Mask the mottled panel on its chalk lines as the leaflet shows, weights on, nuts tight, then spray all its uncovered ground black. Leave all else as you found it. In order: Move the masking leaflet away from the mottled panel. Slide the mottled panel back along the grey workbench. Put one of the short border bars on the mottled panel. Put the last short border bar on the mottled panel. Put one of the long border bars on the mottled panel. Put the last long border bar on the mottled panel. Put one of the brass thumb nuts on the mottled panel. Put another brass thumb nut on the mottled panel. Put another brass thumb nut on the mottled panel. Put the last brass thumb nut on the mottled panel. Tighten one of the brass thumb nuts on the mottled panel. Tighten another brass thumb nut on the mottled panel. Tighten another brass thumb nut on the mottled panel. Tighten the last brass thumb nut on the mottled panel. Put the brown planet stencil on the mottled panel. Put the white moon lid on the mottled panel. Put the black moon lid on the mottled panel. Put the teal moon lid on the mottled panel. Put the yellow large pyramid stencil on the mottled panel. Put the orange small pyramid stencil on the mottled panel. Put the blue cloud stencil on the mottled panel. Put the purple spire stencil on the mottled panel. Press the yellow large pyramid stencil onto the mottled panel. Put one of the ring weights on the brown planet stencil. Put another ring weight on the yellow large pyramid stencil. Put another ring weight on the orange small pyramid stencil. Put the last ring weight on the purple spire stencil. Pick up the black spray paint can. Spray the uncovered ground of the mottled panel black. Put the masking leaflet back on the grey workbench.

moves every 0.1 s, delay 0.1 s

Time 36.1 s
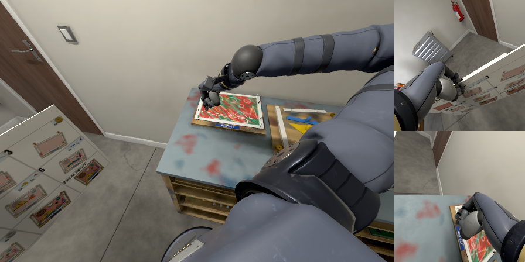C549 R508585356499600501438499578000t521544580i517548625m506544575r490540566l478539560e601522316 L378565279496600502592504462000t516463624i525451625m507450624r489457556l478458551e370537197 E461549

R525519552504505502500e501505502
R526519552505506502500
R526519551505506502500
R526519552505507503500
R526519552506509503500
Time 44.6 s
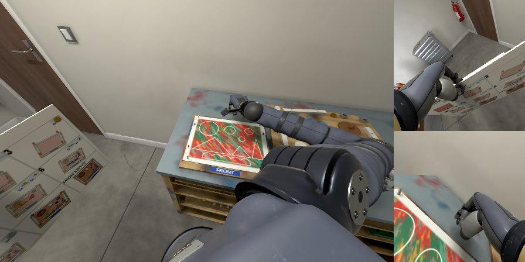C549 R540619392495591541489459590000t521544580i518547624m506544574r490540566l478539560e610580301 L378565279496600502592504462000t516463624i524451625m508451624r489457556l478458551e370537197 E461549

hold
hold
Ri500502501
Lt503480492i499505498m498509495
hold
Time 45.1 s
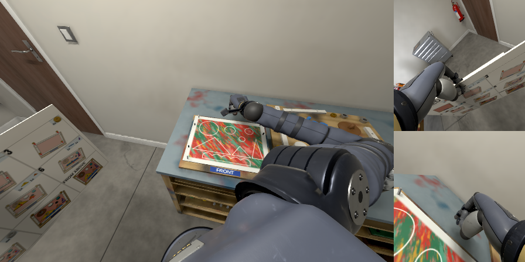C549 R540619392495591541489459590000t521544580i518546624m506544574r490540566l478539560e610580301 L378565279496600502592504462000t516463624i524451625m508450624r489457556l478458551e370537197 E461549

Ri499501500
hold
hold
hold
hold
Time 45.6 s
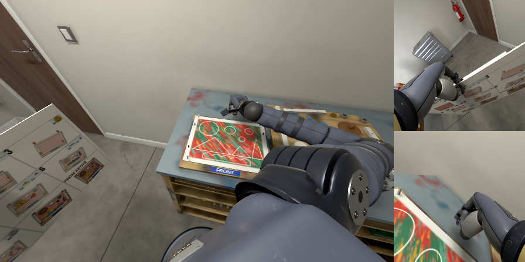C549 R540619392495591541489459590000t521544580i518546624m506544574r490540566l478539560e610580301 L378565279496600502592504462000t516463624i525451625m508450624r489457556l478458551e370537197 E461549

hold
hold
hold
hold
hold
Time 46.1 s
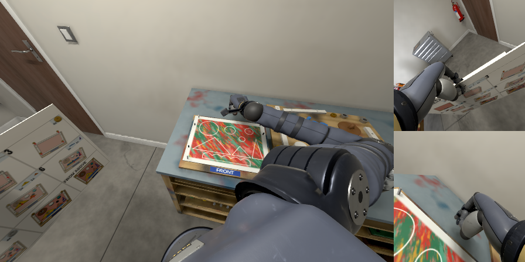C549 R540619392495591541489459590000t521544580i518546624m506544574r490540566l478539560e610580301 L378565279496600502592504462000t516463624i525451625m508450624r489457556l478458551e370537197 E461549

hold
hold
hold
hold
hold
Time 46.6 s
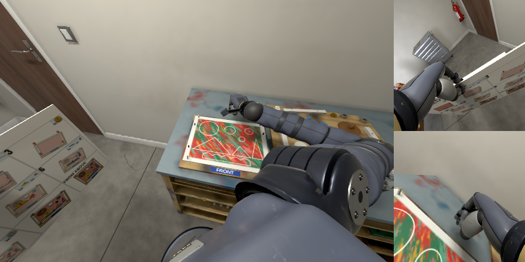C549 R540619392495591541489459590000t521544580i518546624m506544574r490540566l478539560e610580301 L378565279496600502592504462000t516463624i525451625m508450624r489457556l478458551e370537197 E461549

hold
hold
hold
hold
hold
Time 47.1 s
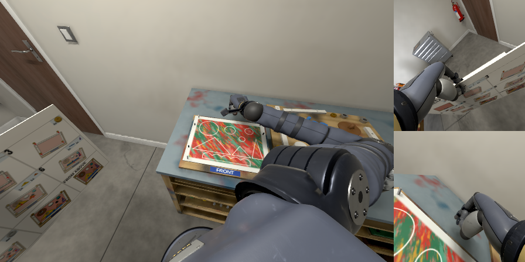C549 R540619392495591541489459590000t521544580i518546624m506544574r490540566l478539560e610580301 L378565279496600502592504462000t516463624i525451625m508450624r489457556l478458551e370537197 E461549

hold
hold
hold
hold
Lt504480492i498504499m497510494
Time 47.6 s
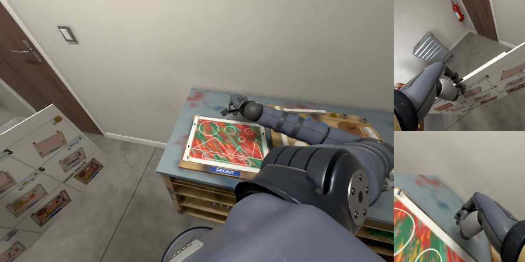C549 R540619392495591541489459590000t521544580i518546624m506544574r490540566l478539560e610580301 L378565279496600502592504462000t516463624i525451625m508450624r489457556l478458551e370537197 E461549

hold
hold
hold
hold
Li498507497
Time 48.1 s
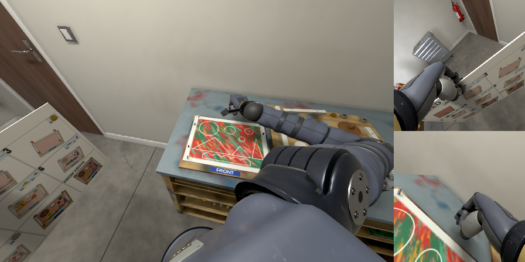C549 R540619392495591541489459590000t521544580i518546624m506544574r490540566l478539560e610580301 L378565279496600502592504462000t517463624i524449626m508451624r489457556l478458551e370537197 E461549

hold
hold
hold
hold
hold
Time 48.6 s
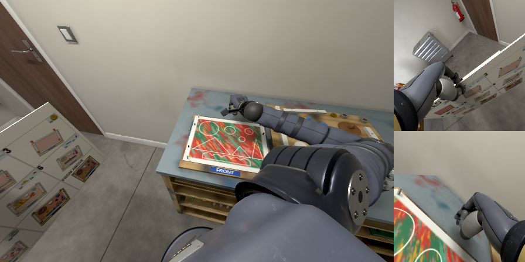C549 R540619392495591541489459590000t521544580i518546624m506544574r490540566l478539560e610580301 L378565279496600502592504462000t517463624i524450625m508451624r489457556l478458551e370537197 E461549

hold
hold
hold
hold
hold
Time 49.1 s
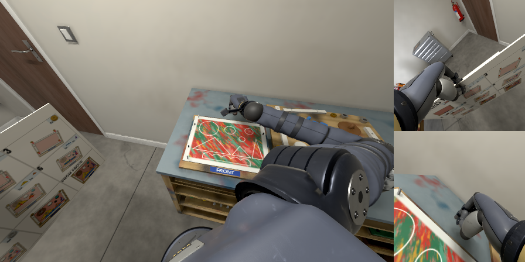C549 R540619392495591541489459590000t521544580i518546624m506544574r490540566l478539560e610580301 L378565279496600502592504462000t517463624i524450625m508451624r489457556l478458551e370537197 E461549

hold
Lt502480492i498505498m497508495
hold
hold
Li499506498m500506497
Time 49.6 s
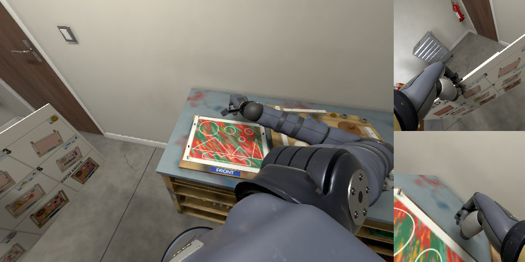C549 R540619392495591541489459590000t521544580i518546624m506544574r490540566l478539560e610580301 L378565279496600502592504462000t516463624i524450625m505451624r489457556l478458551e370537197 E461549

hold
hold
hold
hold
hold
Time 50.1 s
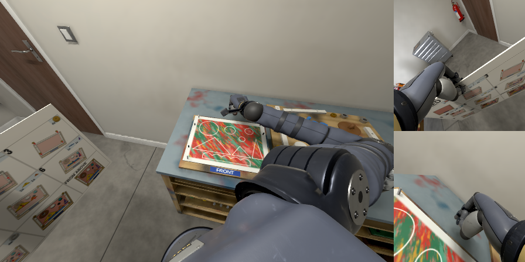C549 R540619392495591541489459590000t521544580i518546624m506544574r490540566l478539560e610580301 L378565279496600502592504462000t516463624i525450626m506450624r489457556l478458551e370537197 E461549

Lt501481492i498505498m499508495
hold
hold
Lm500506497
hold
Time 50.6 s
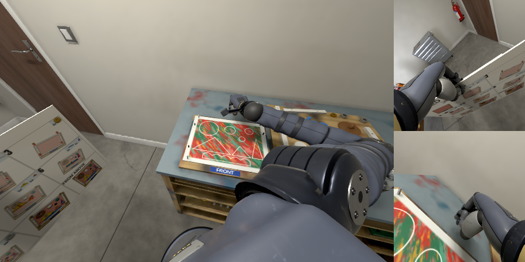C549 R540619392495591541489459590000t521544580i518546624m506544574r490540566l478539560e610580301 L378565279496600502592504462000t516463624i525450625m505450624r489457556l478458551e370537197 E461549

hold
hold
hold
Lm501508496
hold
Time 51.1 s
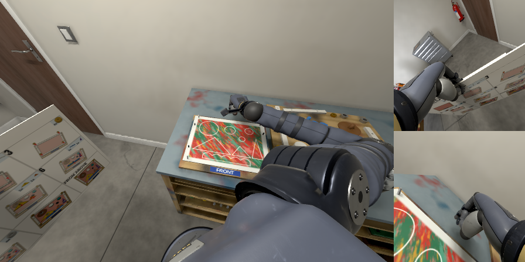C549 R540619392495591541489459590000t521544580i518546624m506544574r490540566l478539560e610580301 L378565279496600502592504462000t515463623i524450625m505450625r489457556l478458551e370537197 E461549

hold
R500498500 L500497500i498505498m499509495
R500492500e500490501 L500491500e500492500
R500484500e500481501 L501483500e500483500
R501477500e500477500 L501477499m497510494e500477500
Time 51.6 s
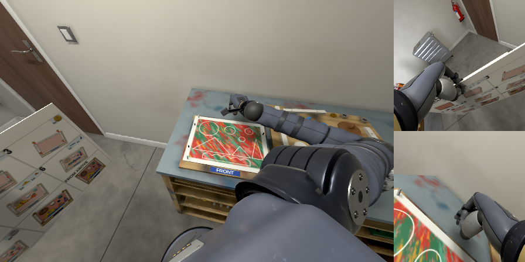C549 R540619392495591541490459590000t521544580i518546624m506544574r490540566l478539560e610580301 L378565279496600502592504462000t516463624i524451625m508450625r489457556l478458551e370537197 E461549

R501474499e501477500 L500473499e500476500
R500474499e501478500 L500473499e501477500
R500478500e500480500 L501477500m499508495e500479501
R500481500e500480500 L500480500e500480500
R500486500e500481500 L500485500e500482499
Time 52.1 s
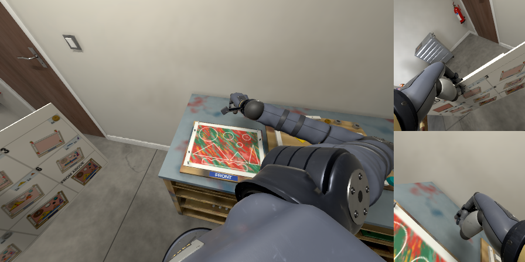C549 R540617393495591541489459590000t521544580i518546624m506544574r490540566l478539560e610579301 L378563279496600502592504462000t515463624i524451625m506450624r489457556l478458551e370537198 E461549

Re499489500 Le500490499
hold
hold
hold
hold
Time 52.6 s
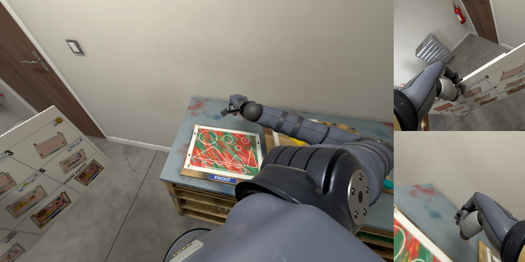C549 R540619393495591541489459590000t521544580i518546624m506544574r490540566l478539560e610580301 L378565279496600502592504462000t515463624i524451625m506450624r489457556l478458551e370538197 E461549

hold
hold
hold
R490496499499498500500
R478491498498496500500
